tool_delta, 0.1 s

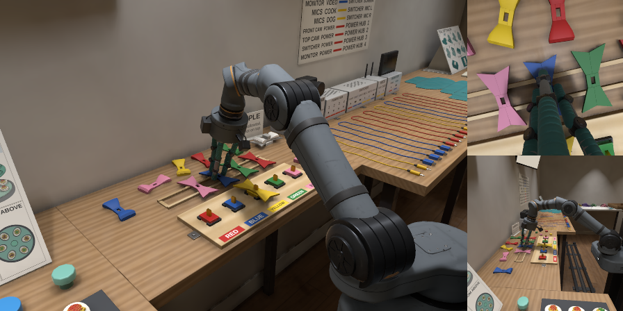R -47 498 951, -20 96 20, 28 -15 95, 26. Base. Camera 1383, 0 43 91, 100 0 0

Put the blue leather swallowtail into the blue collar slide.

R501500497500500500495 B500500500
